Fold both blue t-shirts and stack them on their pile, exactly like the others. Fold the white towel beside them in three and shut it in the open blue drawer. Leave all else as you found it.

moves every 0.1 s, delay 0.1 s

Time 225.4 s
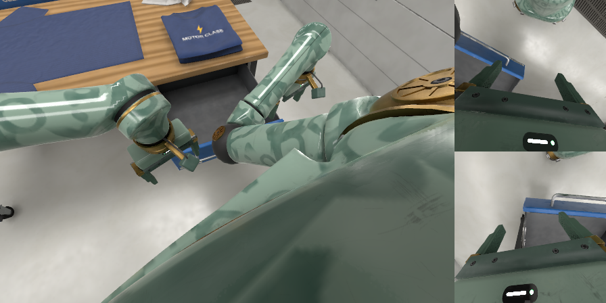C563 R547618354500600500421500439110e502590303 L467606295500600499422500438110e406530261 E462563

hold
E509496
E533485
E567469
E600454
E622444
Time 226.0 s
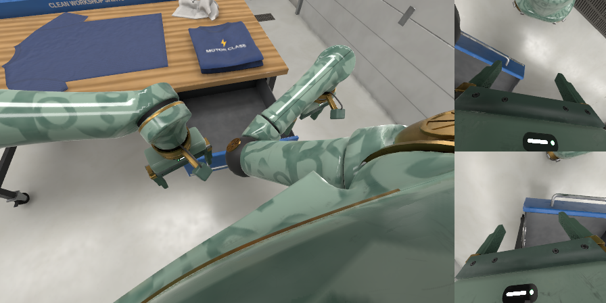C559 R565619343500600500412500453110e513591300 L477607298500600499413500451110e412531275 E471559

E630440
E622444
E599454
E564470
hold
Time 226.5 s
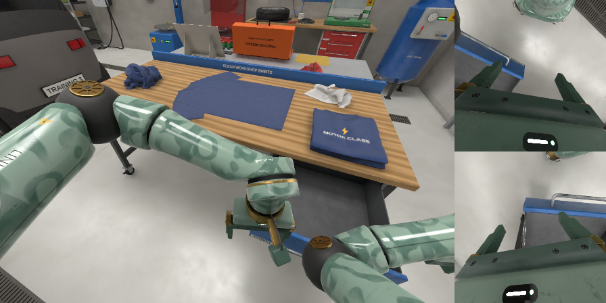C542 R616624279500600500401500514110e548596275 L518612295499600499401500512110e451536314 E507542

hold
hold
hold
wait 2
L489497501500492500500
L477495503500485500500
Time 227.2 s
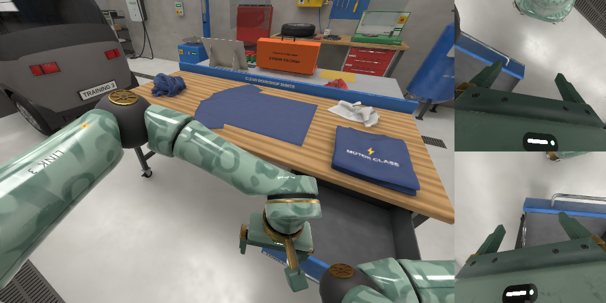C540 R619625270500600500402500521110e551596271 L523613293499600499402500519110e458537317 E511540

L473494505500482500500
R499499499 L473494505500482500500
L474494504500482500500
L473494504500482500500
L473495504500482500500
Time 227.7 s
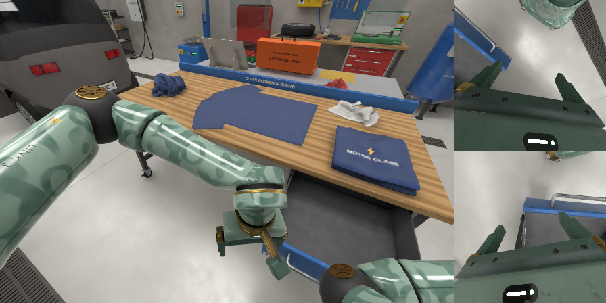C540 R619625270500600500402500521110e551596271 L509610295500600499401500488110e443536319 E511540

L473495504500482500500
L474494504500482501500
L474494504500482501500
L473494504500483500500
L473494504500483500500
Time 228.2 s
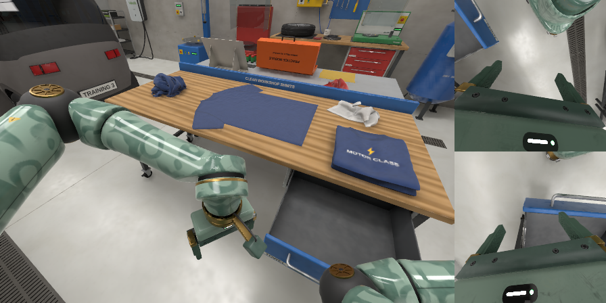C540 R619625270500600500402500521110e551596271 L495607298500600499411499455110e427535318 E511540

L473494504500482500500
L474495504500482500500
L474495504500482500500
L473494504500482501500
L473494504500482501500
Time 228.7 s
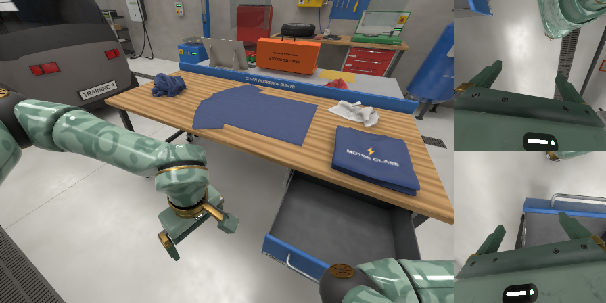C540 R619625270500600500402500521110e551596271 L481604300501600499431500428110e410535314 E511540

L474494505500482500500
L474494505500482500500
L473494504500482501500
L473495504500482501500
L474495504500483500500
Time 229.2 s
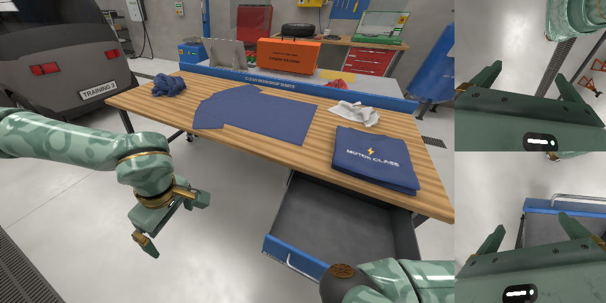C540 R619625270500600500402500521110e551596271 L466601303500600500459500409110e394535305 E511540

L473494504500483500500
L473494504500482500500
L474494504500482500500
L474494504500482500500
L473494504500482501500
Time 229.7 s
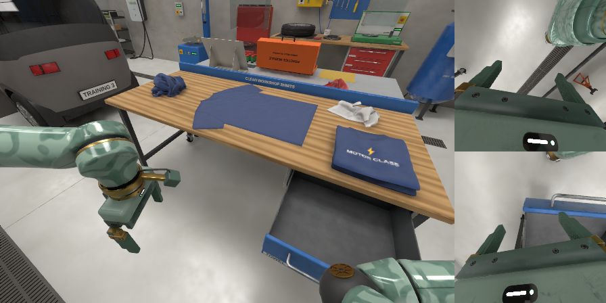C540 R619625270500600500402500521110e551596271 L452598305501600500492500400110e380536292 E511540

L473494504500482501500
L474494504500482500500
L474495504500482500500
L473495504500482500500
L473494504500482501500
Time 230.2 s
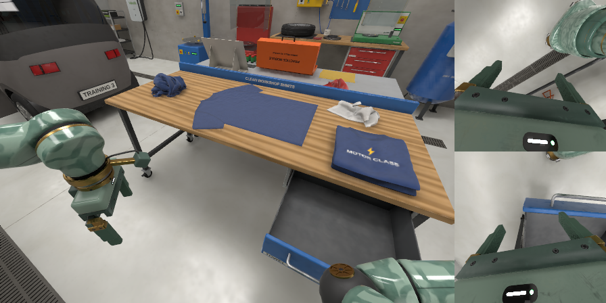C540 R619625270500600500402500521110e551596271 L437595307501600500526499403110e371537279 E511540

L474494505500482501500
L474494505500482500500
L473494504500482500500
L473494504501482501500
L474494504500483501500
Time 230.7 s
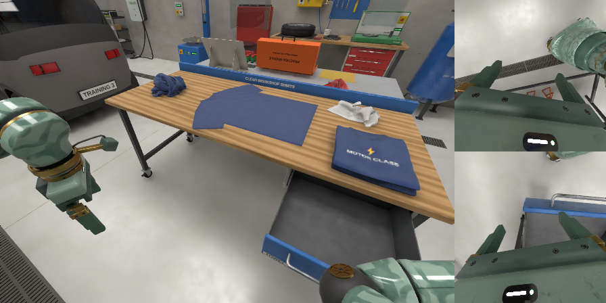C540 R619625270500600500402500521110e551596271 L423592310501600500557499418110e365539266 E511540

L476495504500484500500
L485497502500489500500
L494499500
hold
hold
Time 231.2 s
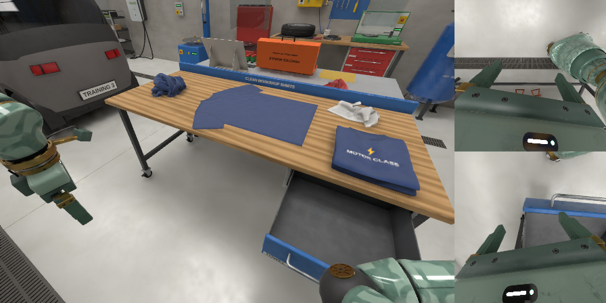C540 R619625270500600500402500521110e551596271 L413590312500600500574500433110e363541259 E511540

R496483501e495480519 L501499500
R491467502e491462532
R488461502e490458531
R489461501
R490462501
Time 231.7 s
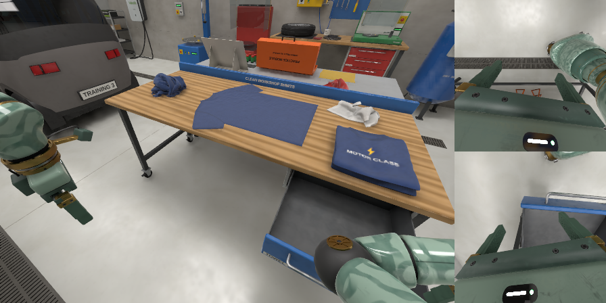C540 R616614271500600501402500521110e549584281 L413590312500600500574500433110e363540259 E511540

R490464502e494472515
R493477501e497487507
R497492500500500500500e499497502
Re499500500
hold
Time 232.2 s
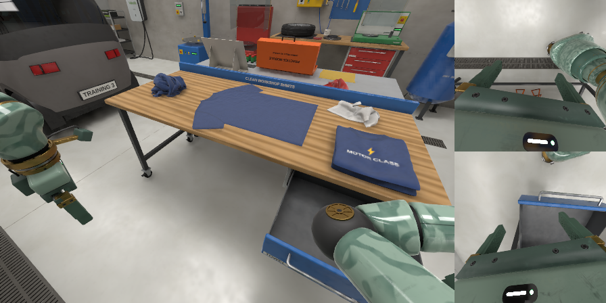C540 R612600271500600501402500521110e547573287 L413590312500600500574500433110e363540260 E511540

hold
R501499499
R502498499499498499500
R503497498498496498500
R504495496498494497500e501505498
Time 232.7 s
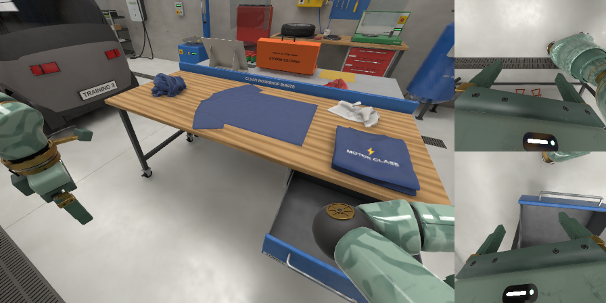C540 R612600271501600500402501520110e547573287 L413590312500600500574500433110e363540259 E511540

R505493495497492496500e503507497
R506491494496490495500e503508497
R507489494495488495500e504508496
R508488493494486494500e504510495
R508486492493484493500e504511495
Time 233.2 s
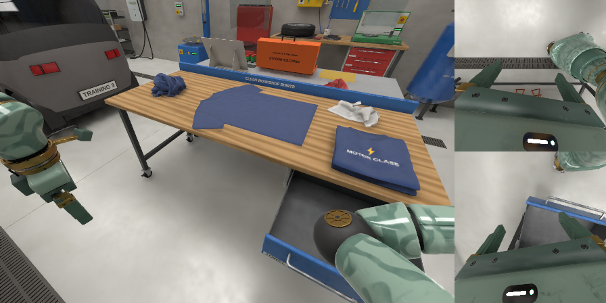C540 R615596269509599494400509503110e548576286 L413590312500600500574500433110e363540259 E511540

R507484492491482493500e505512494
R507482493489481493500e505513493
R507481493488479493500e506515491
R505480493486477493500e506516490
R503479494484475493500e505517489
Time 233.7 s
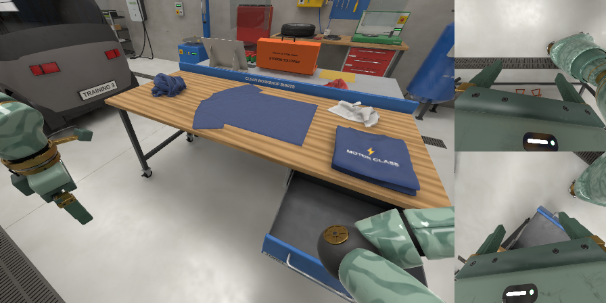C540 R619587265526595483408519466110e551583283 L413590312500600500574500433110e363540260 E511540

R501478495482474493500e505518488
R500478496480473493500e506518487
R497478497477472494500e506519485
R496476497473473493500e509521482
R498471493467479490500e519524477
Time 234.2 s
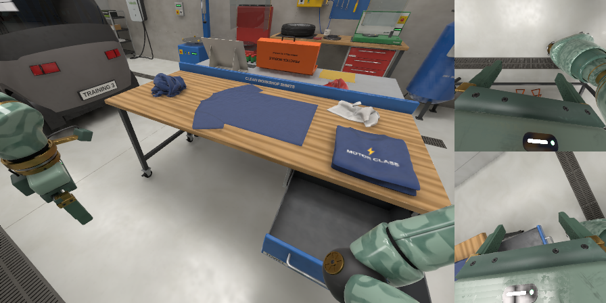C540 R619574262550581470438508422110e553592276 L413590312500600500574500433110e363540260 E511540

R504463485464493484500e535525473
R508457480467509476500e548521470
R506453480472518469500e555515468
R499451484474520464500
R490452492474520461500
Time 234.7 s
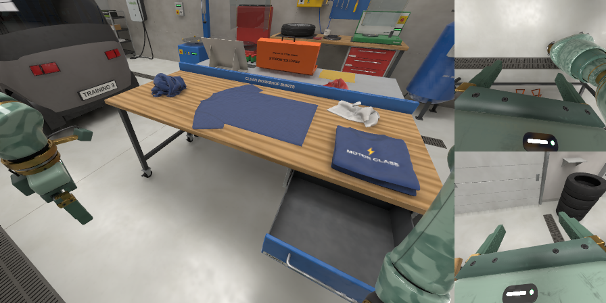C540 R620554255569531434438479425110e573603261 L413590312500600500574500433110e363540259 E511540

R481456500474518458500
R474464508473516455500e556491457
R467474516472514453500e556484455
R461484518472515452500e552477455
R452492514473522448500e549470454
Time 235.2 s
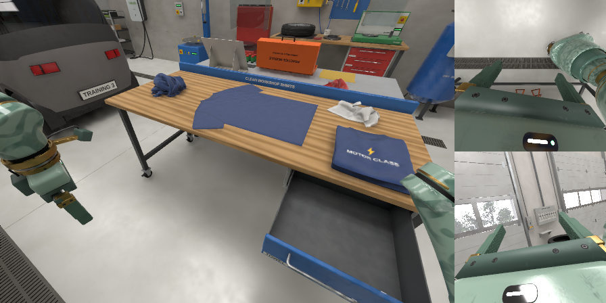C540 R608533257534448422412511454110e602601240 L413590312500600500574500433110e363540259 E511540

R440499509478534442500e546462453
R430513512488543435500e543454457
R425535518500540431500e538447472
R433555515511524437500e531447492
R452559503516506448500e522454507
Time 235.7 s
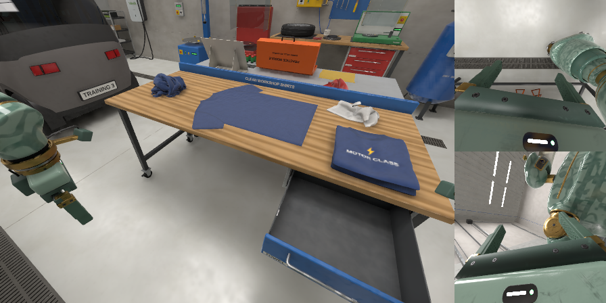C540 R575539266425450457449585491110e625580219 L413590312500600500574500433110e363540260 E511540

R474553496515497457500e515461511
R491545495513496463500e511465509
R502540497512497466500e509468506
R511536500512498468500e508470502
R518533502512499469500e506473499
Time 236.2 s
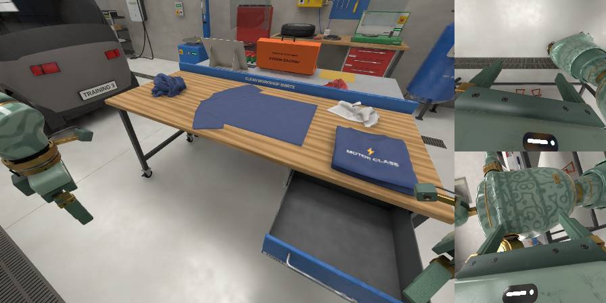C540 R562567266415529455524596517110e633560223 L413590312500600500574500433110e363540260 E511540

R524530502511500471500e505474494
R528526503511501473500e503478493
R530522504511501475500e502482492
R532519505510502476500e502483489
R533515505509502478500e502485488
